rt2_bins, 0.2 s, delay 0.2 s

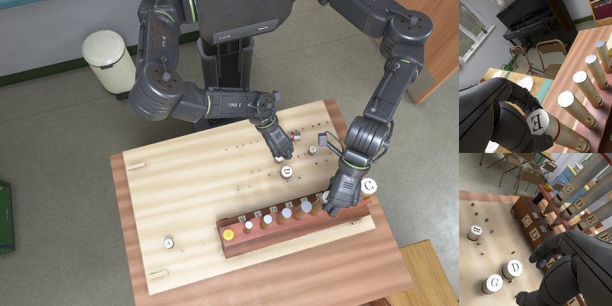R 443 18 144, 0 0 -100, 87 49 0, 40, tips 12 13 104, 20 65 105, 6 66 105, -8 34 55, -18 33 50. L 652 54 310, 0 -1 -100, -87 49 -1, 29, tips 13 -18 104, 19 -59 105, 5 -59 105, -9 -36 47, -18 -35 43. Base. Camera 753 -219 1133, -32 8 -94, 27 96 -1

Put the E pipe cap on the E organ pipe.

0 128 128 128 128 128 128 128 128 128 128 128 128 128 128 128 128 128 128 128 128 128 128 127 128 122 128 128 128 212 128 128 128 128 128 128 128 128 128 128 128 128 128 128 128 128 128 128
